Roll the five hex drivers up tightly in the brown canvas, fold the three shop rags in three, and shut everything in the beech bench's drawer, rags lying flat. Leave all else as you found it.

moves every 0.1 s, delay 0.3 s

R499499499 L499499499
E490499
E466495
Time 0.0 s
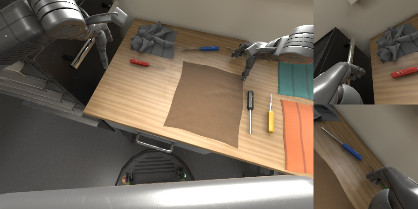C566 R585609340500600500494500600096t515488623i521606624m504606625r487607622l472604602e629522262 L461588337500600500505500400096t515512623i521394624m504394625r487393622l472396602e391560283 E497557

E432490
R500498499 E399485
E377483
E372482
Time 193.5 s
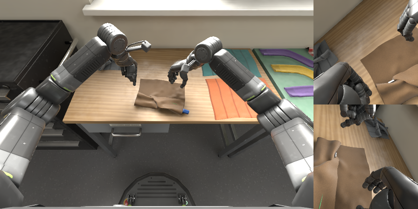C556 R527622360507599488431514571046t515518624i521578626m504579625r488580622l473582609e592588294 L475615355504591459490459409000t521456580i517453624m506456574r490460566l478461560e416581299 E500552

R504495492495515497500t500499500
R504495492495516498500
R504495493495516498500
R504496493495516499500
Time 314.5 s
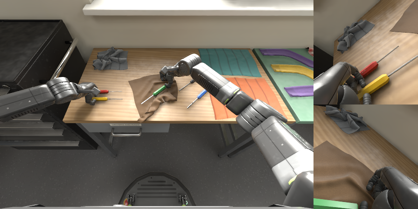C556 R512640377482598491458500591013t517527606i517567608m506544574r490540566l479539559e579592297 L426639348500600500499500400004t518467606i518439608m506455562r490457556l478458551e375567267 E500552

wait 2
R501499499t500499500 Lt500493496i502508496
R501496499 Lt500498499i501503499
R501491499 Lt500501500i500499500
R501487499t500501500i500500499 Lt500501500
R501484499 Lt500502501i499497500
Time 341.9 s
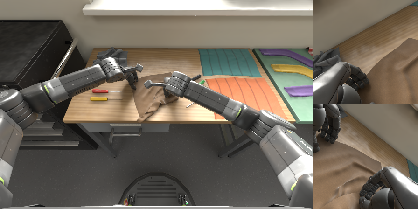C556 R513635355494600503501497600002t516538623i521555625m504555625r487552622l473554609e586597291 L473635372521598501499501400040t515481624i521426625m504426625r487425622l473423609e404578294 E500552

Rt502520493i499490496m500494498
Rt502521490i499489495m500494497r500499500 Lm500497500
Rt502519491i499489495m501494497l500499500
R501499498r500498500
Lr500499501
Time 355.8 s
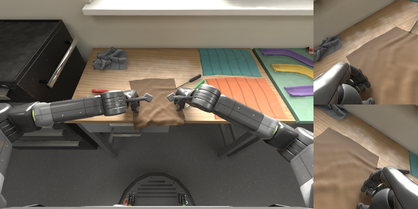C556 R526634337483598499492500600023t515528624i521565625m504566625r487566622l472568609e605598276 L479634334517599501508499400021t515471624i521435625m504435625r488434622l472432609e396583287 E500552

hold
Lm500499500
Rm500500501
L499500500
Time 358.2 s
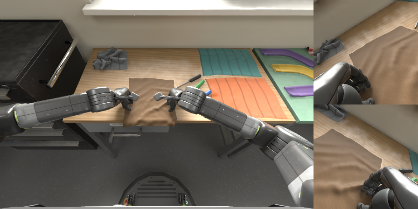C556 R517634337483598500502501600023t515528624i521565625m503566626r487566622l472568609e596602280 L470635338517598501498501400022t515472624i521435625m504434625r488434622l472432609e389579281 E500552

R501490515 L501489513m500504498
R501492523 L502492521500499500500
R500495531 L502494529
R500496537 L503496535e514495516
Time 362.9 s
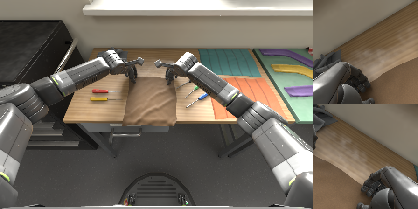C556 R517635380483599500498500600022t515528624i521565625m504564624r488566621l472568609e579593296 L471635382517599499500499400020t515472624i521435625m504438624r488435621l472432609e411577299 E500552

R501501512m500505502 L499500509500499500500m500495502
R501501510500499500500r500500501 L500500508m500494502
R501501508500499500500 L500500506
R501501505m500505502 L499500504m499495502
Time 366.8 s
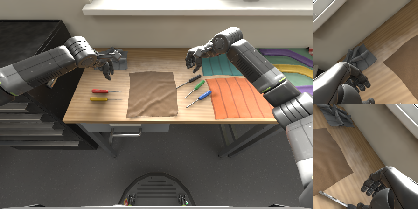C556 R544615379499600500451499587023t515528624i521565625m504565625r488566622l472568609e599581294 L447615367500600500500500400022t515472624i521434625m504435625r488435621l472432609e389565287 E500552

Lt500529497i495474496m502511463r502518455l506527460
Lt500518497m501500477r501506468l502513460
Lm500499490r500497486l500500478
Lm500500495r500500495l500497492
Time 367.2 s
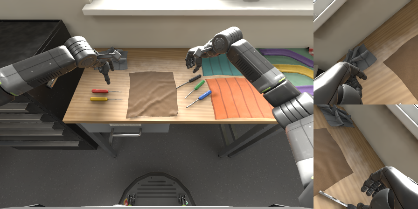C556 R544615379499600500451499587023t515528624i521565625m504565625r488566622l472568609e599581294 L447615367500600500500500400060t515504625i516401626m506457585r490462584l479460585e389565287 E500552

Lr500500498l500499497
Rt500499500i500502501 Lr500500498
Rt500491502i499512503m501492494r500495497l500499500 Lr500500498
Rt500477502i497525502m502479476r501481485l503487495 Lr500500498
Rt500469500i495530499m502479459r502473464l507473479 Lr500500498
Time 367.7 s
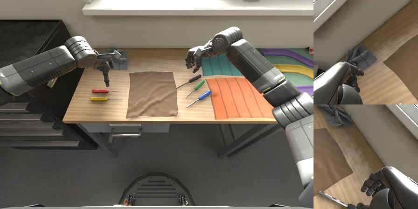C556 R544615379499600500451499587023t515528624i521565625m504565625r488566622l472568609e599581294 L447615367500600500500500400071t515512623i515395624m506456575r490460569l479460561e389565287 E500552

Rt500470497i495526496m502489463r502482455l507474461
Ri497515496m501500477r501494467l502488460
Rm500501490r500503485l500499478
Rr500500496l499502492
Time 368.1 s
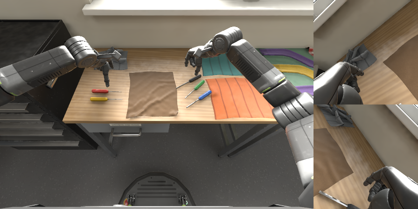C556 R544615379499600500451499587054t515501626i517596627m506543591r489541593l478545594e599581294 L447615367500600500500500400071t515512623i515395624m506457575r490460566l478461560e389565287 E500552

Rm500500498r500500498l500501497
Rm500500499r500500498
Rr500501497l501500498
R500499499r500500498
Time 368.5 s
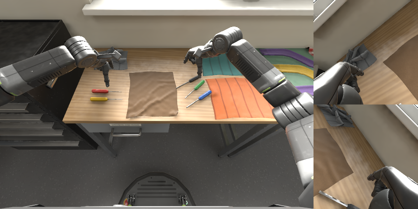C556 R544615379499600500451499587072t515488623i515605624m506544575r490540569l478540561e599581294 L447615367500600500500500400071t515512623i515395624m506457575r490460566l478461560e389565287 E500552

hold
Rt500506502i500498501 Lt500498501i500506502
R501499497500499500500t500512501i500493501 L499499497t500493502i500512502
R503500494t500515500i500488501 L497500495t500488501i500514500
R507501489500499500500t500511498i500487497 L492501491t500487501i500510496
R510502484500498500500t500508494i499488491 L488502488i500509490
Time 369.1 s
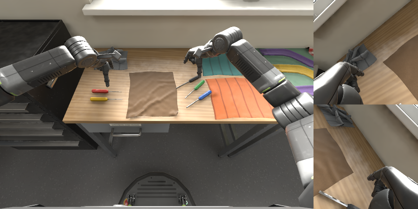C556 R544615379499600500451499587068t515491624i515603625m506544574r490540567l479539560e599581294 L447615367500600500500500400069t515511623i515398625m506457575r490460566l478461560e389565287 E500552

R512503479500497500500t500510487i500488484e519500486 L484503484i501511483
R514504477500497500500t501510485i501489486 L482504482t500499497i501511487
R515504475500497500500t501509489i502490492 L481505480t500495492i501510493
R515504475499496500500t501511495i501491498 L480505480t501490484i501508498
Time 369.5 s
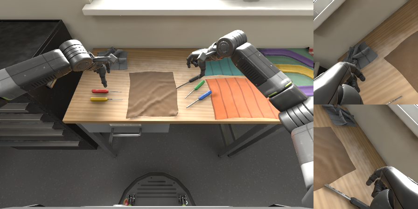C556 R548617373500600500448499585038t515510618i515582616m506544574r490540567l479539560e605582289 L442617363500600500500500400043t515496625i515419615m506457575r490460566l478461560e385565282 E500552

R516505475499496500500t500504498i500498499m500500499r500500499 L480505481t501489484
R515505475500496500500t500500499i500499500m500499500 L481504482t500490489i500503500
R514504477500497500500t500501499i500498500m500500501 L484505483t501490496
R512505480500498500500m500500501 L486505486t500499499i500502500l500500499
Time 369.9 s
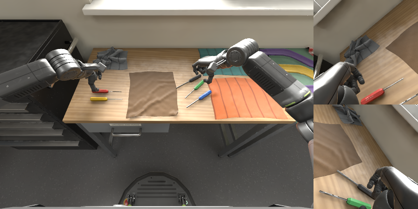C556 R555619363500600500444500583021t516522607i517571608m506544574r490540566l479539560e614582280 L433619355500600500500500400027t516486610i517430607m506457575r490460566l478461560e378564273 E500552

R509505486499498500500t500503500 L491506491t500496499i501507498m500500498r500499498l500500498
R505505491t501504499i501495498m500500499l500500499 L495506495t500499500i500499500m500500499r500499500l501500500
R502506496t501500500i500499500l500499500 L498506498t501497500r500500501
R501506498t500501500i500498500 L499505499i499496501m500500501
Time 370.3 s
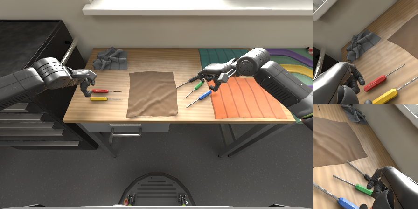C556 R560621355500600500441500580019t516522606i517569608m506543575r490540566l479539560e620582273 L428622350500600500500500400019t516479606i517433607m506457574r490460566l478461559e374564267 E500552

R501506499t500500501i500502501 L500505499t500498500
R500506499 L500505499
R500506499 L500506499
R500506499 L500506499
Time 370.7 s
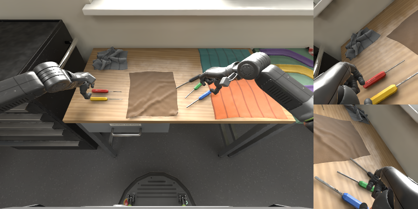C556 R560624354500600500440500580016t517524606i517567607m506543574r490540566l479539560e620582272 L427624349500600500500500400017t517476606i517431608m506457574r490460566l479461560e374565266 E500552

R500506499 L501505499
R500505499 L500505499
R500504499 L500505499
R500504499 L500504499
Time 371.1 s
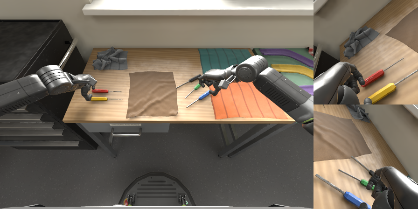C556 R560627354500600499440500580017t517524607i517569608m506543574r490540566l479539560e620583272 L427627349500600500500500400016t517475606i517431608m506457574r490460566l479461560e374565266 E500552

R500503499 L500502499
R500502499 L500501499
hold
hold
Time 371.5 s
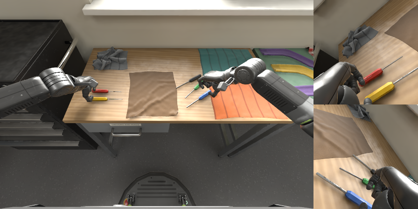C556 R560629354500600499440500580017t517524607i517569608m506543574r490540566l479539560e620584271 L427629349500600500500500400016t517475606i517431608m506457574r490460566l479461560e374567266 E500552

hold
R501501500 L500501499
R501504500 L500504498
R501508499501499500500 L499508497e500499500
R501510499 L499510497500499500500
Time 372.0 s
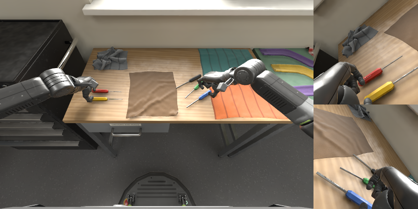C556 R560630354500600500440500580017t517524607i517569608m506543574r490540566l479539560e619584271 L427630349500600500500500400016t517475606i517431608m506457574r490460566l479461560e374567266 E500552

R501510500 L499510497
R501510500 L500510498
R501509499 L500509499
R500508499 L500508499
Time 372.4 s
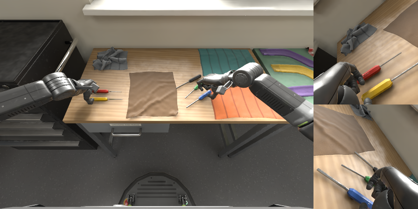C556 R561634354500600500440500580017t517524607i517569608m506543574r490540566l479539560e619585271 L427634348500600500501500400016t517475606i517431608m506457574r490460566l479461560e374567267 E500552

R500506499 L500506499
R500504499 L500504499
R500502499
L501500499
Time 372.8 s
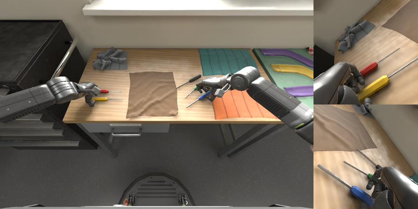C556 R561638354500600500440500580017t517524607i517569608m506543574r490540566l479539560e618587270 L426638348500600500501500400016t517475606i517431608m506457574r490460566l479461560e375569267 E500552

hold
L500499499
hold
hold
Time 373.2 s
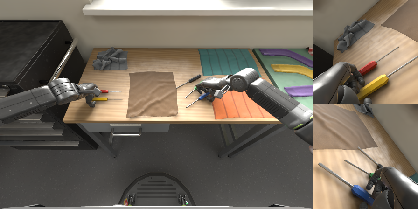C556 R561639354500600500440500580017t517524607i517569608m506543574r490540566l479539560e618588270 L427639348500600500501500400016t517475606i517431608m506457574r490460566l479461560e375569267 E500552

Rt500505500i500495500 Lt501495500i501505500
hold
Ri500495500 Li501505500
Rt501502500i501495500m500500501 Li500505500
Ri501495500 Lt500499500i500505500
Rt500502500i500495500 Lt500498500i501505500
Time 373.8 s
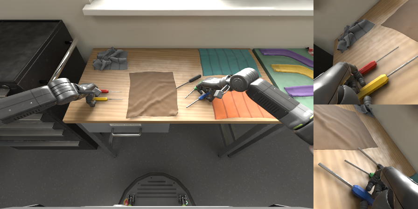C556 R561639354500600500440500580010t517529607i518564608m506543574r490540566l479539560e618588270 L427639348500600500501500400009t518471606i518436608m506457574r490460566l479461560e375569267 E500552

Rt500500499i500499500 Lt500497500i501505500
Rt500502498i500497498m500500499l500501499 Lt500500499i500502499
Rt500503498m500500497r500501498l500501498 Lt500497498i500503497m500500498r500500498l500500498
Rt501504499i501496498r500500497l501500498 Lm500500497r500500497
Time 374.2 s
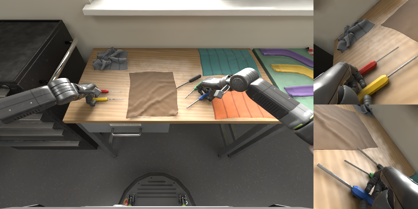C556 R561639354500600500440500580007t518530607i518560608m506543574r490540566l479539560e618588270 L427639348500600500501500400006t518469607i518440609m506457574r490460566l479461560e375569267 E500552

Rt500504499i501495498m500500497r500500497l501500497 Lt500495498i501505498m500500497r500500497l500500497
Rm500500497r500500497 Li501506498m500500497r500500497
Rt500504498i501494497m500500497l500500498 Lt500495498i501507498m500500497r500500497l500500498
Rt500505498i501493497m500500497r500501498l500501498 Li501507497m500500497r500500497l500500498
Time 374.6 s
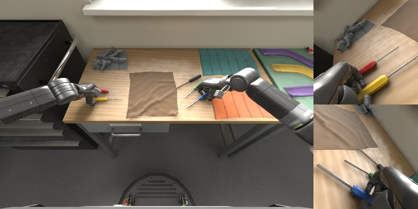C556 R561639354500600500440500580006t518531606i518560608m506543572r490540563l479539557e618588270 L426639348500600500501500400005t518468606i518440608m506457572r490460564l479461558e375569267 E500552

Lt500494497i501508496m500500497l500499498
R500498499t500506497i501492496m500500497r500501498l500501498 L500498499t501493496m500500497r500499498l501499498
R500496499 L500496499
R500493500t501507496i502491495m500501498r500501497l500501498 L500493500t501492496i502509495m500499498r500499498l500499498
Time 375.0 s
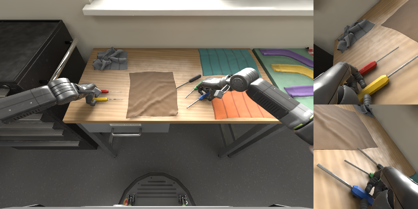C556 R561639354500600500440500580005t518532607i518560608m506543568r490541560l479540554e618588270 L427639348500600500501500400005t518468607i518440608m507456567r490460560l478460555e375569267 E500552

R500490500 L501490499
R500488499m500501498l500501498 L501488499
R501487499t500507496m500501498r499501499 L500487499t500492496m500499498r500499498l500499498
R501488499 L499488499
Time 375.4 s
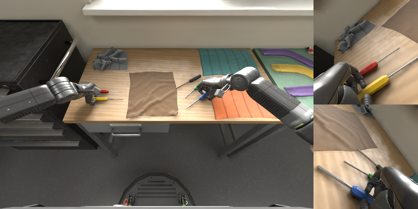C556 R560637354500600500440500580005t518532607i518560608m506544565r490542557l478541552e618587270 L427637348500600500501500400005t518468607i518440608m507456565r490459558l478459553e375569266 E500552

R500491499 L500491499
R500494499 L500494499r499499499
hold
hold
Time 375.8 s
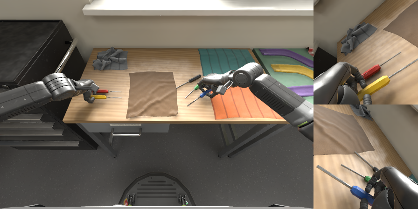C556 R561632354500600500440500580006t518532607i519560608m506545563r490543556l478542551e619585271 L427633348500600500501500400005t518468607i519440608m507455563r490458556l478458551e374567266 E500552

hold
R496497498500502500500 L503498499
R492495497500503500500 L505497499
R485491495500506500500 L509495500
R479489494500509500500 L512493500
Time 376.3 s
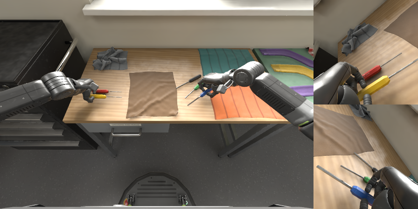C556 R561632354500600500440500580006t518532607i519560608m506545563r490543556l478542551e619585271 L426632348500600500501500400005t518468607i519440608m507455563r490457556l478458551e374567266 E500552

R473490493500511500500 L515493499
R468494493500512500500 L515493499
R464497494500513499500 L515493499
R462500494500513499500e476513518 L515492500500501500500
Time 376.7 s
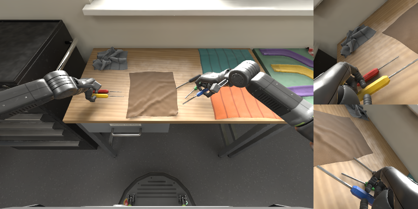C556 R555629353500600500447500585006t518532607i519560608m506545563r490543556l478542551e618586272 L430631348500600500501500400005t518468607i519440608m507455563r490457556l478458551e375567268 E500552

R461501494500514500500 L516492500e504497509
R461501494500515500500 L516493499
R461501494500514500500 L515493499
R460502494501514500500 L514494499
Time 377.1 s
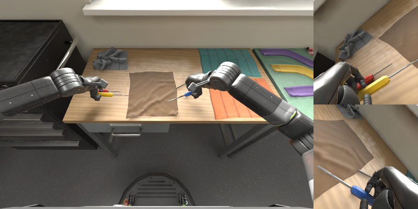C556 R538628350501600500466500594006t518532607i519560608m506545563r490543556l478542551e607593280 L437627348500600500500500400005t518468607i519440608m507455563r490457556l478458551e378568272 E500552

R462502495501514500500 L511494499
R464503494500513500500 L507495499
R473504496500510500500 L503497499
R481507496500507500500
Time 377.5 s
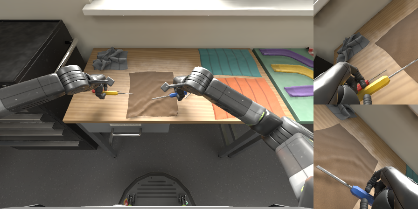C556 R524629348500600500484500599006t518532607i519560608m506545563r490543556l478542551e595598285 L442626348500600500500500400005t518468607i519440608m507455563r490457556l478458551e380568275 E500552

R491510498
R498512499500501500500
R501511499
R501509499
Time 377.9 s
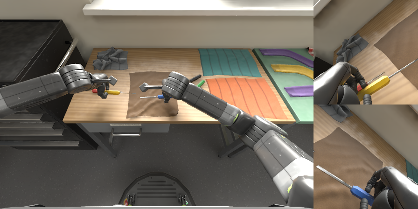C556 R511632347500600500500500600006t518532607i519560608m506545563r490543556l478542551e581603288 L444625348500600500500500400005t518468607i519440608m507455563r490457556l478458551e381568276 E500552

R501507499
R501505499e502499500
R501503499
R501501500
